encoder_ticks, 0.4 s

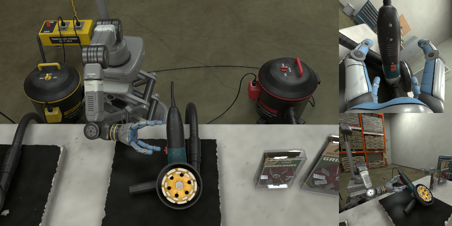R joints 81 66 65 102 84 -48, 330 -499 906, 99 -5 10, -6 -99 10, 119, tips 0 -66 123, 66 0 123, 0 66 123, -66 0 123. Torso joints 84. Camera 540 -1074 1803, -15 60 -78, 98 18 -6
2965,2797,2784,3212,3009,1506,119,0,-66,123,66,0,123,0,66,123,-66,0,123,84

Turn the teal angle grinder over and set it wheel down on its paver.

2965,2777,2793,3211,3007,1517,119,0,-66,123,66,0,123,0,66,123,-66,0,123,44
